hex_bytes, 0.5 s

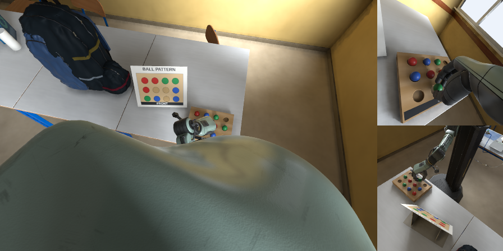R 76 892 372, 0 100 0, 85 0 53, 20, tips 20 37 148, 31 76 149, 8 77 150, -14 50 71. Camera 1717, 0 91 41, 100 0 0

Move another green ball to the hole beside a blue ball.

8037F879C800800800F3A8008008008008008008008008007FF8157D6
